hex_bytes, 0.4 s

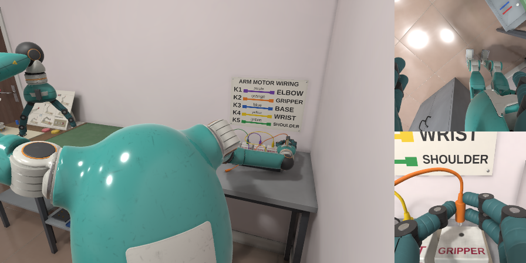R 480 529 1185, 34 -1 94, 94 -5 -34, 6, tips 0 -12 145, 12 10 146, -12 11 146. L -510 274 763, 0 100 0, 91 0 42, 126, tips 0 75 145, 12 -74 147, -12 -74 147. Base. Camera 1453, 0 36 93, 100 1 0

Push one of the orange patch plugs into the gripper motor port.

79B81D7FD7F77E37DBFFF800800800800800800800800800800800800800800800000800800800800800800800800800800800800
